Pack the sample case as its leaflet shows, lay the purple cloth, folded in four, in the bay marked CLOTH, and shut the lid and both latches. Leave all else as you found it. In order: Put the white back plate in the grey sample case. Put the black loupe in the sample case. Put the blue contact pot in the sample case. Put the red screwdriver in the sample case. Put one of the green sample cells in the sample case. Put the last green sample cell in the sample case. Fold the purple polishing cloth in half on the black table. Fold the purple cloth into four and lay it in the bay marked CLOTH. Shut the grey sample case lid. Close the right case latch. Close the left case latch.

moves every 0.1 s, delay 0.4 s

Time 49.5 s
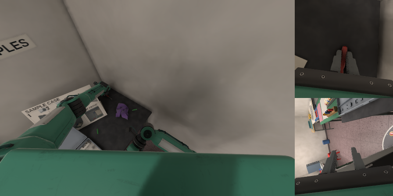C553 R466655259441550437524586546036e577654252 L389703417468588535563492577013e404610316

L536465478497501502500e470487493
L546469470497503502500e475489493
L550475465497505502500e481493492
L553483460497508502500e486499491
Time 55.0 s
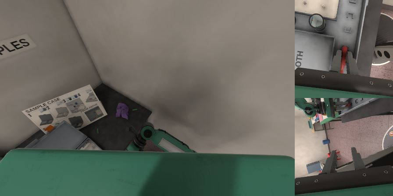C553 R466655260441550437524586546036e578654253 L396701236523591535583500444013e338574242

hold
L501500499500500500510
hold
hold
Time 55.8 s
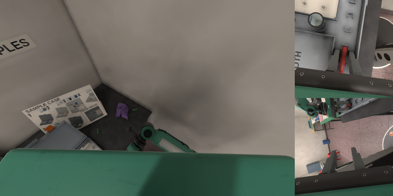C553 R466655260441550437524586546036e578654253 L396703236526588539583500444023e338577242

L505472515499494501500
L509472532498489503506
L512480548497484504500
L514489555496480504500
L514494559495478503500
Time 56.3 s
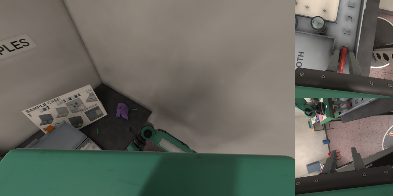C553 R466655260441550437524586546036e578654253 L396698237526588539583500445023e338572242

L513496559495479503500
L512497560495479503500
L511498559495479503500e506523526
L510499559495479503500
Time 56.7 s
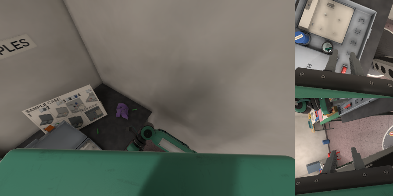C553 R466655260441550437524586546036e577654253 L400690255513591539593502464029e337566242

L508500559495479503500
L503503558495479502500
L497506558495480502500
L487510552496483501500
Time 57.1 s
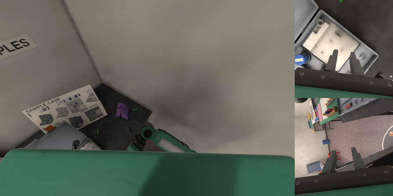C553 R466655260441550437524586546036e578654253 L405688280498594534600504493029e338575249

L480513543498486500500
L479512530499490500500e504502512
L484509520500494500500
L492504509500497500500
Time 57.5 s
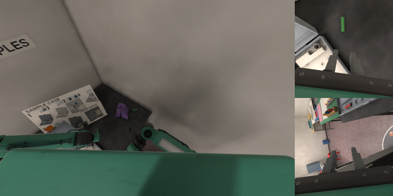C553 R466655260441550437524586546036e577654253 L406690305486596524597508522029e343584262

L498501501
hold
hold
hold
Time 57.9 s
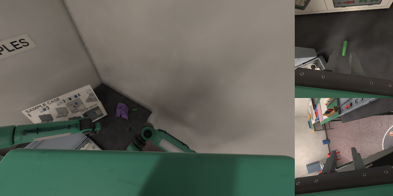C553 R466654260441550437524586546036e578654253 L398695319483597519593509537029e345586268

L500508501
L500517503
L501522502
L501518500
L501511499
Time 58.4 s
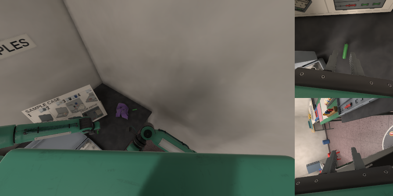C553 R466654260441550437524586546036e577654253 L398695320483597519592508538029e345586268

hold
L500500499500499500471
hold
hold
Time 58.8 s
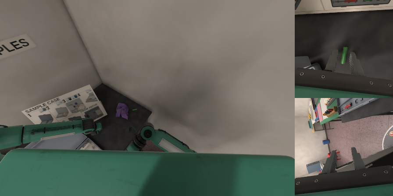C553 R466654260441550437524586546036e578654253 L398703321483597519592509538029e348591270

hold
hold
hold
L501488499
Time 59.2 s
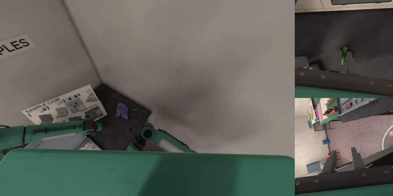C553 R466654260441550437524586546036e577654253 L397704321483597519592508538009e348591270

L503476499500501500500
L511465495501504500500
L523462489501509500500
L536470478500515499500e497492499
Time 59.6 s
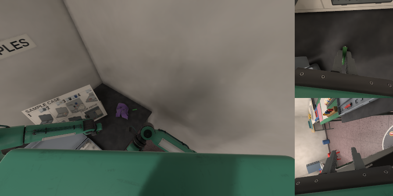C553 R466654260441550437524586546036e577654253 L397704321483597519592508538008e348591270

L543483468500520498500e501500501
L539493454500523498500e499502495
L527497444500524498500e495498486
L511500439500524498500
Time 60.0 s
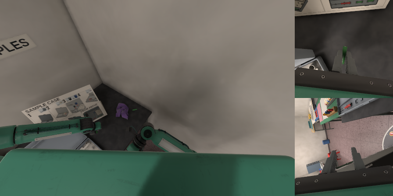C553 R466654260441550437524586546036e578654253 L402692319485597521594508533008e345586267

L500501438500524498500
L492502439499523498500
L487503438499523498500
L485503439499522498500
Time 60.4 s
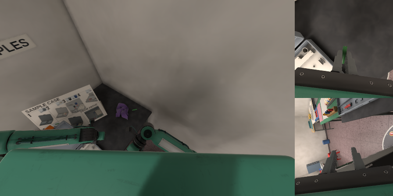C553 R466655260441550437524586546036e577654252 L416688301494597524600506502008e344586265

L484504441499521498500
L486508448499518498500
L489512460499514499500
L495517477
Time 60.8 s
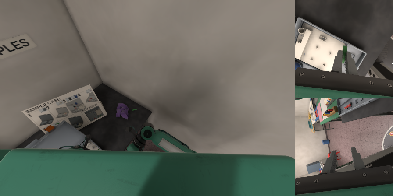C553 R466655260441550437524586546036e578654253 L414689276505597524595503468008e340578252

L498519491
L501514499
hold
hold
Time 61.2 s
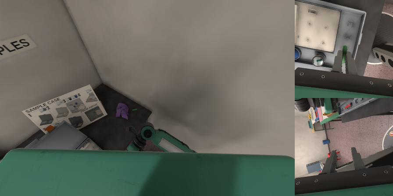C553 R466655260441550437524586546036e578654253 L408693256513597521583501445008e338572246

hold
L501502499504499497500
L502506500508499495500
L502507499508500495500
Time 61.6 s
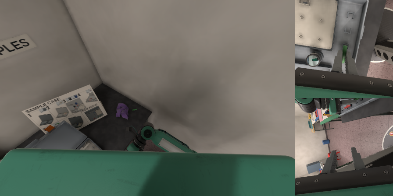C553 R466655260441550437524586546036e578654253 L408698253513597520583500444008e338576246

L500507498505500497500
L499504496
L498502496499500501500e500500504
L499502497494500504500
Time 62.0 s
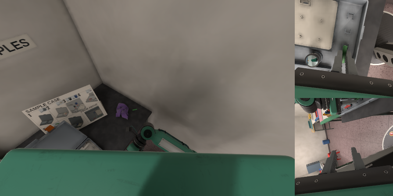C553 R466655260441550437524586546036e578654253 L408700254517595525583500444008e338577246

L499503498490500506510
L500502498493500505508
L500502498497500502500
hold
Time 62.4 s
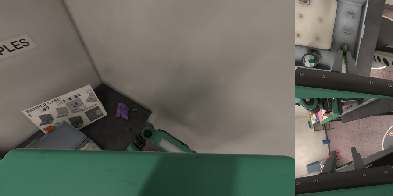C553 R466655260441550437524586546036e578654253 L408702253519594529583500444008e339578246

L500501498
hold
L500498499
L503491502
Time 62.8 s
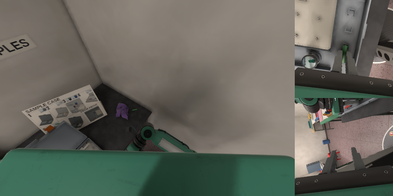C553 R466655260441550437524586546036e577654253 L407703253514597520583500444016e339579248

L505485506500500500483
L505488506
L502497503
L501502500
L501504499
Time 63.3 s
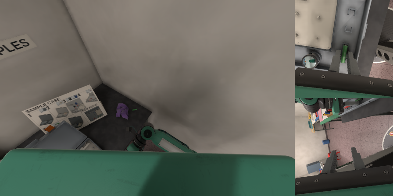C553 R466655260441550437524586546036e578654253 L408702253514597520583500444016e339579248

L501507499
L501510499
L501510499
L500512499
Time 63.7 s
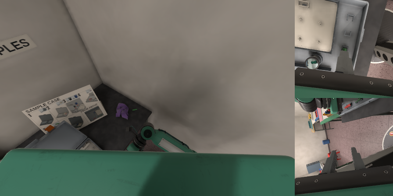C553 R466655260441550437524586546036e578654253 L408699255514597520583500444000e339577248

L500513499
hold
hold
L500502500
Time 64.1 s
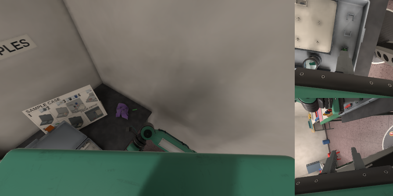C553 R466655260441550437524586546036e577654253 L408701255514597520583500444000e339579249

L500490501500500500500
L505476508501502500500
L512466518501504499530
L520473534502506499500
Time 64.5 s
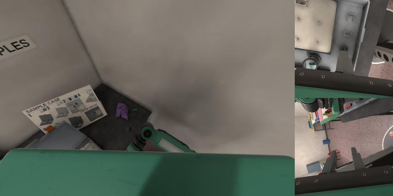C553 R466655260441550437524586546036e577654253 L408701255513597520583500444000e339579249

L526484548502508498500
L529492555503510498500e505513524
L529493557503511498500
L529493556503511498500
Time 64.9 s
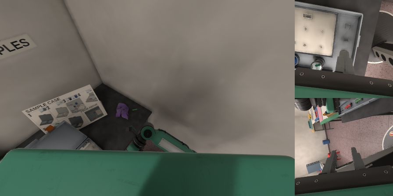C553 R466655260441550437524586546036e578654253 L411691260515597520581500441010e338573247

L530493554502510497500
L530494554502510497500
L530495556503510497500e515510541
L529496555503510497500
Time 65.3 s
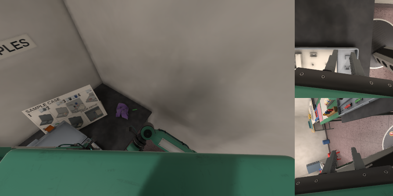C553 R466655260441550437524586546036e578654253 L423688283521596521571500430030e340577255

L529496555502510498500
L529497554502510498500
L530498555502511497500
L529499554502510497500e527497545
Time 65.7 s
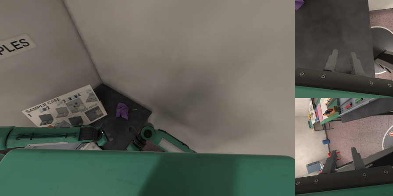C553 R466655260441550437524586546036e577654253 L435686307528594521560500420030e345582270

L529499554502510497500
L529500554502510497500
L529501554502510497500
L529501555502510497500
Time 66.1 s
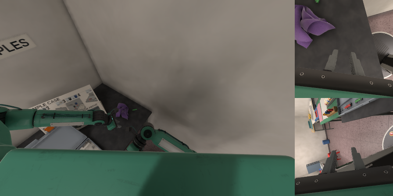C553 R466654260441550437524586546036e577654253 L447685330534592518547500412030e354585288

L528502552501510497500
L526508547501509497500
L522514538501508498500
L513520521501505499500
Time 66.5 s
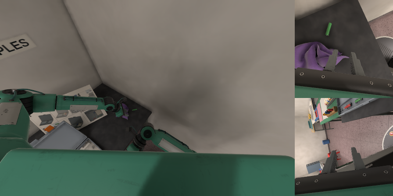C553 R466655259441550437524586546036e577654252 L459686353541590515534500406030e367583306

L505520507e515516503
L500514499e507510500
Le503503500
hold
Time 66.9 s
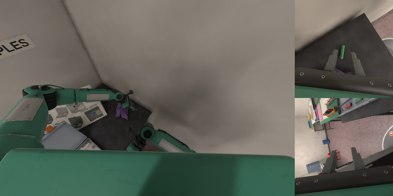C553 R466655259441550437524586546036e577654252 L469690371546588510521500402030e382588316

hold
L502507496500498500500
L503515494500496500500
L503520495
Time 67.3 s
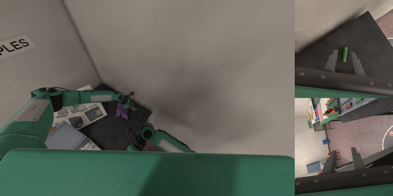C553 R466655259441550437524586546036e577654252 L469695372546588510521500402030e386593316

L501518498
L501511499
hold
hold
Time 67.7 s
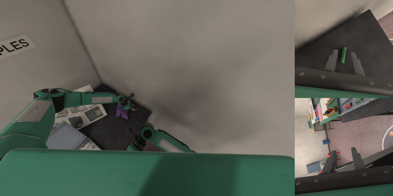C553 R466655259441550437524586546036e577654252 L470699371546588511524500403030e387594316

L500498499500500500470
hold
hold
hold
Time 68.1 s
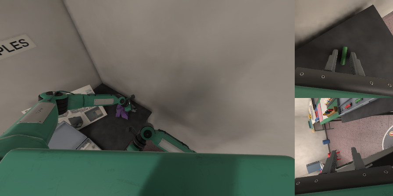C553 R466655259441550437524586546036e577654252 L470704371546588511524500403030e389598316

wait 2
L501487499
L500473498e491481504
L499459495500503500500e485472504
L496453488500507500500e479471499
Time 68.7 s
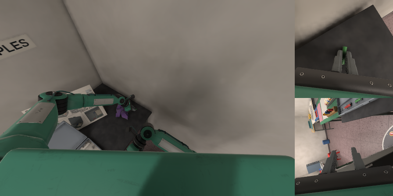C553 R466655259441550437524586546036e577654252 L470703371546588511524500403009e389598315

L490464472500517500500e475482490
L483481457500527500500e474492484
L479493449499533500500e476497482
L478496448499534500500e480499483
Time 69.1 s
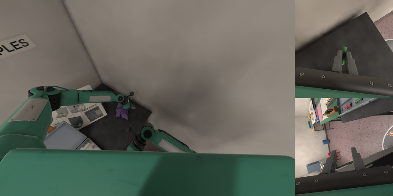C553 R466655259441550437524586546036e577654252 L469691369546588511522500402009e385591316

L479497447499534499500e482499484
L478498447499534499500e484497486
L477499447499534500500e487498488
L476500448500534500500e489496490
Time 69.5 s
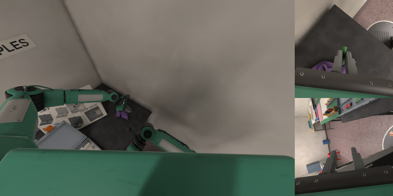C553 R466654259441550437524586546036e577654252 L462683353546588493484501401009e374585311

L476501449500534500500e491496492
L476501450500534500500e492496493
L476502450499533501500e493496494
L475503450499533501500e494496495
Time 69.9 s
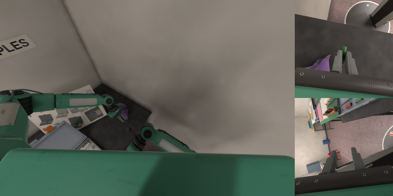C553 R466655259441550437524586546036e577654252 L452683331538588472440500420009e367583305

L475503451500533500500e495497495
L475504452500533500500
L475505452500533500500
L475506452499533500500
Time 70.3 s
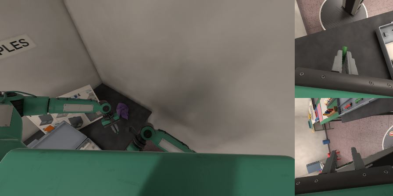C553 R466655259441550437524586546036e577654252 L442684311520588458409500458009e363582301

L475506453499533500500e496509491
L475507454500533501500e493516484
L477510457500530501500e493519482
L482514464500525500500e497520484
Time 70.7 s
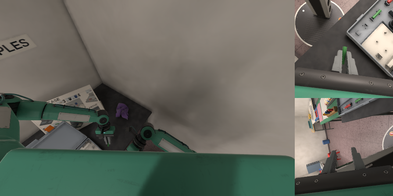C553 R466655260441550437524586546036e577654252 L431687291499588453400501505009e360581299

L490519479500515500500e500520488
L496521492e504517494
L500514499500501500500
hold
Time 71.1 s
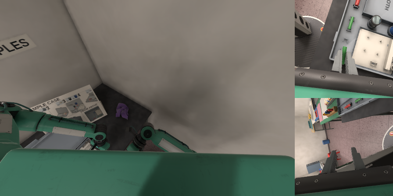C553 R466655260441550437524586546036e577654253 L420691273478588458412500548009e358587293

hold
hold
hold
L501503498504500498500
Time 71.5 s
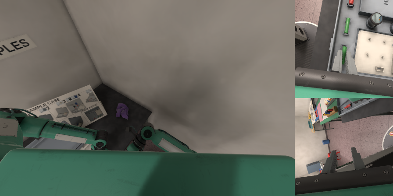C553 R466655260441550437524586546036e577654252 L418698270474588461417501556009e359593290

L501507497508499495500
L500508496508499495500
L499507497506500496500
L499505497502500499500
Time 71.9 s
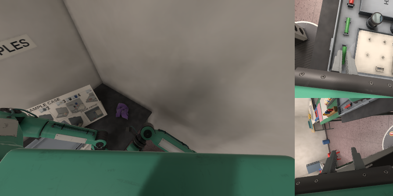C553 R466655260441550437524586546036e577654253 L418698270474588461417501556009e359593290

L498503496499500501500
L499502498494500504500
L501503499491500506510
L501502499493500505508
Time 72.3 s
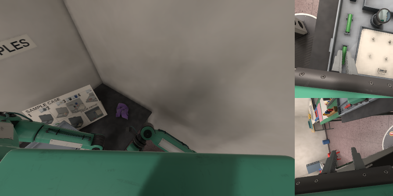C553 R466655260441550437524586546036e577654253 L418701269480593470417501556009e356593286

hold
hold
L500498499
L500491498
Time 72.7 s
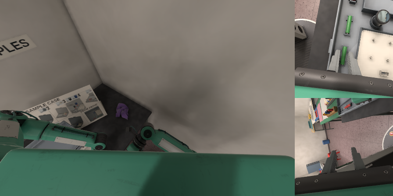C553 R466655260441550437524586546036e577654252 L418703268475589462417500555018e359595288

L499485498500500500483
L500489498
hold
L501502499
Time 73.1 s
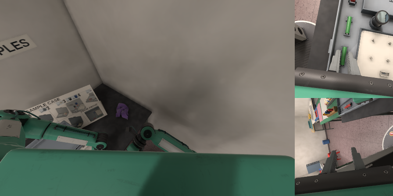C553 R466655260441550437524586546036e577654253 L418702268474588461417500555017e360596290

L501504499
L501508499
L500510499
L500512499
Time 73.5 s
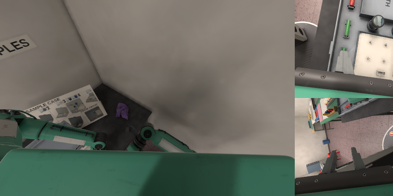C553 R466655260441550437524586546036e577654253 L417699268474588461417501555000e358594289

L500515499
hold
hold
hold
